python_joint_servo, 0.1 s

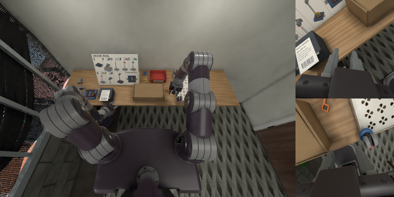R joints 4 63 -5 97 1 25 9, 501 -216 139, 0 1 -100, -23 -97 -1, 50. L joints 37 27 83 74 -53 -54 -37, 407 273 111, 74 -24 -63, -58 -69 -43, 30. Torso joints 845. Base. Head 0 60. Camera 10 0 904, 50 0 -87, 0 -100 0
right.servo_j([0.066, 1.107, -0.094, 1.697, 0.017, 0.429, 0.152])
right.gripper.move(0.050)
left.servo_j([0.651, 0.463, 1.452, 1.292, -0.917, -0.934, -0.654])
left.gripper.move(0.030)
torso.move(0.845)
base.move(0.000, 0.000, 0.000)
head.move(0.001, 1.048)

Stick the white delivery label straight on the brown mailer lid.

right.servo_j([0.066, 1.113, -0.104, 1.703, 0.015, 0.427, 0.153])
right.gripper.move(0.051)
left.servo_j([0.743, 0.543, 1.475, 1.219, -0.848, -1.052, -1.021])
